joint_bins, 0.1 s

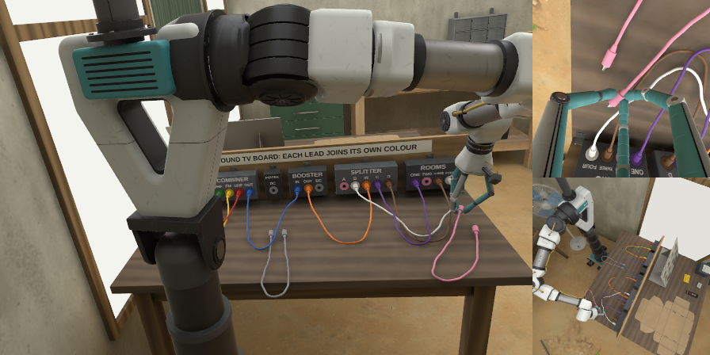R joints 60 75 -86 91 82 -50 -66, 545 -537 52, 25 10 -96, 10 99 13, 9, tips 0 -14 199, 8 7 199, -3 7 197. Torso joints 486. Base. Camera -497 -338 616, 87 29 -40, 27 -96 -11

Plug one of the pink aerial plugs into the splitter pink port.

131 129 131 136 125 122 130 0 128 128 128 128 128 128 128 128 128 128 128 128 128
